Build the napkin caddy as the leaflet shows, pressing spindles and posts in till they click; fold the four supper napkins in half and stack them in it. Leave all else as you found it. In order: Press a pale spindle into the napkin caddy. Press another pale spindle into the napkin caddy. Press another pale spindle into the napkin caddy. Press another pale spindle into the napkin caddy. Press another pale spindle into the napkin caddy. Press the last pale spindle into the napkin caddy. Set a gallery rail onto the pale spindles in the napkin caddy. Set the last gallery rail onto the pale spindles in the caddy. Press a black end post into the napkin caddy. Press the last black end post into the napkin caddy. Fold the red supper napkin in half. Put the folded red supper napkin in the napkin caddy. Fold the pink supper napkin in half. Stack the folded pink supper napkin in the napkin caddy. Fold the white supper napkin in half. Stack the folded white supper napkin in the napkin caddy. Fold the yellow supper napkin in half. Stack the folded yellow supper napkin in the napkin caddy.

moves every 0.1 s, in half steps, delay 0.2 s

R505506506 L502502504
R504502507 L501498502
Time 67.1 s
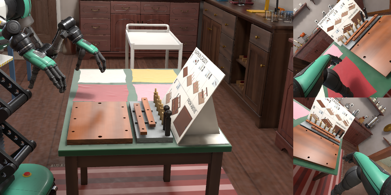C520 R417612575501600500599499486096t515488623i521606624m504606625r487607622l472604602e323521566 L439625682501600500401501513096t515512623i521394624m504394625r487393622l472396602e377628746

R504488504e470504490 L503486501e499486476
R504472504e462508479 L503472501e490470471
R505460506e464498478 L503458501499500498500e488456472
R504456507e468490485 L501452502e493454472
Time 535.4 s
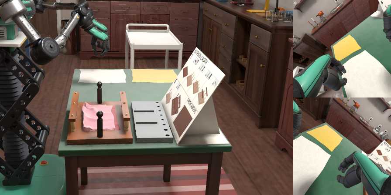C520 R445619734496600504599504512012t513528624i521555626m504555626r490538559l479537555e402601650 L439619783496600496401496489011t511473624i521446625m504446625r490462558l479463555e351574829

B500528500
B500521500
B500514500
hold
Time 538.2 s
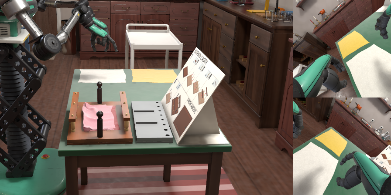C520 R443619750496600504599504512067t512521624i521577626m504631619r490538559l479537555e400601669 L437619799496600496401496489032t510478624i521435625m505426629r490462558l479463555e349574847

Li500492500m500483501
Lm500483500
Lm500483498
Lm500483497
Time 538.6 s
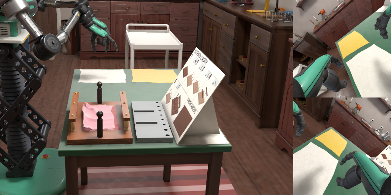C520 R443619750496600504599504512067t512521624i521577626m504632619r490538559l479537555e400601669 L437619799496600496401496489047t510478624i521425625m504408631r490462558l479463555e349574847

Lm500483496
Lm500483495
R503506501 Lm500485494
R504514500 L507512501m500488494
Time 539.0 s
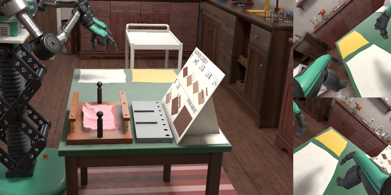C520 R443619750496600504599504512067t512521624i521577626m504632619r490538559l479537555e400601669 L437619799496600496401496489058t510478624i521424625m504386627r490462558l479463555e349574847

R504524500 L507522501m500491494
R504534500 L507534501500500500500
R502544499500502500500 L506544499
R502552499 L506552499
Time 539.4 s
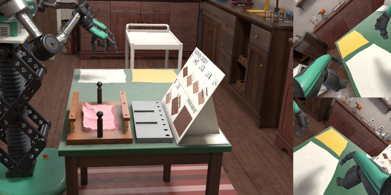C520 R443622749496600504599504512067t512521624i521577626m504632619r490538559l479537555e399601668 L438623799496600496401496490066t510478624i521424625m504369619r490462558l479463555e349575847

R504556498 L507556501
R504558498 L506558499500500500500
R504560498 L506560499
R504558498500502500500 L506560499
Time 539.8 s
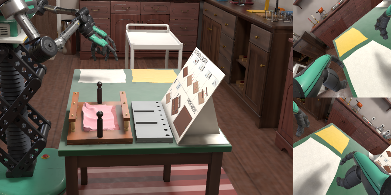C520 R443634749496600504599504511067t512521624i521577626m504632619r490538559l479537555e395603666 L438634798496600495401496490067t510478624i521424625m504369618r490462558l479463555e348580844

R504558498e480508483 L506558499
R504558498e482508482 L506558499
R504558498e480508483 L504558500
R502556499 L505554502
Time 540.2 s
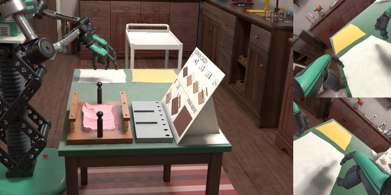C520 R443644748496600504599504510067t512521624i521577626m504632619r490538559l479537555e394604665 L438644797496600495401496490067t510478624i521424625m504369618r490462558l479463555e347584841

R503548501 L504548500
R503538501 L504540503
R503528501 L504530503
R503518501 L504518503
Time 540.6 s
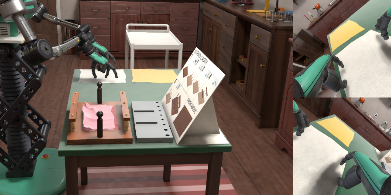C520 R443654748496600504599504510067t512521624i521577626m504632619r490538559l479537555e392605665 L439654797496600495401496490067t510478624i521424625m504369618r490462558l479463555e347588838

L503508501500502500500
hold
hold
hold
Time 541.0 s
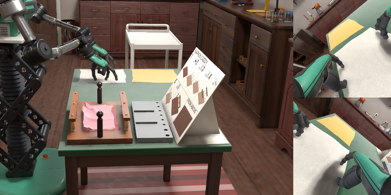C520 R443657748496600504599504510067t512521624i521577626m504632619r490538559l479537555e391606665 L438656797496600495400496491067t510478624i521424625m504369618r490462558l479463555e347589837

R504508500 L505508502
R504510500 L504510503501498497500
R503510501 L504510503
R502510504 L503510501
R504510503 L504510500
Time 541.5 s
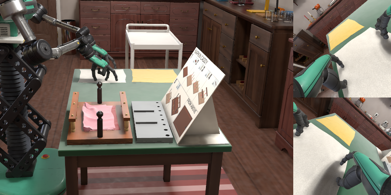C520 R443658748496600504599504510067t512521624i521577626m504632619r490538559l479537555e391606665 L438657797498600496401497490067t510478624i521424625m504369618r490462558l479463555e346589837

R503510501 L504510500
L504510503500500500500
L504510503
hold
